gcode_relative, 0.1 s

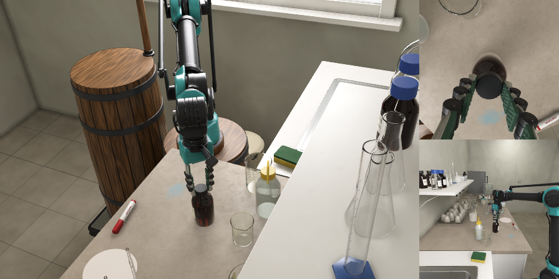R 501 -550 137, 0 0 -100, -69 -73 0, 38. Camera 1025 -1399 1055, -39 69 -60, 89 44 -7

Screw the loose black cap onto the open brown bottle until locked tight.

G91 G1 X0.2 Y-0.4 Z4.3 A0.0 B0.0 C0.0 S28.1
